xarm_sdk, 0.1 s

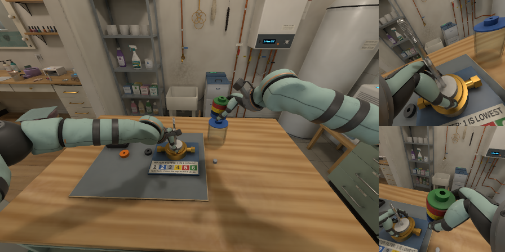R 578 -89 237, 11 63 -77, 99 -17 0, 48, tips 13 8 105, 18 69 105, 3 69 106. L 598 71 69, 7 -38 -92, -99 -16 -1, 44, tips 12 -1 105, 12 -78 105, 5 -37 56. Base. Head 1 28. Camera 157 2 488, 81 2 -59, 2 -100 0
right.set_servo_cartesian([578.4, -89.1, 237.1, -179.8, -40.1, 79.9])
right.set_gripper_position(507)
right.move_thumb(12.6, 8.3, 104.5)
right.move_index(18.1, 68.6, 105.3)
right.move_middle(3.3, 69.3, 105.8)
left.set_servo_cartesian([598.3, 71.1, 69.4, -179.6, -22.6, -80.8])
left.set_gripper_position(460)
left.move_thumb(12.0, -0.9, 104.7)
left.move_index(12.5, -77.6, 105.3)
left.move_middle(5.3, -36.7, 55.7)
base.move(0.0, 0.0, 0.0)
head.move(1.4, 28.4)

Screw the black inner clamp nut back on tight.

right.set_servo_cartesian([577.9, -89.3, 238.1, -179.8, -40.1, 80.0])
right.set_gripper_position(354)
right.move_thumb(14.7, 31.4, 101.4)
right.move_index(16.6, 54.6, 103.3)
right.move_middle(3.5, 61.1, 104.2)
left.set_servo_cartesian([597.9, 72.0, 70.2, -179.6, -22.6, -80.8])
left.set_gripper_position(482)
left.move_thumb(12.2, 0.0, 104.6)
left.move_index(12.5, -78.3, 105.2)
left.move_middle(5.3, -36.9, 60.5)
base.move(0.0, -0.1, 0.0)
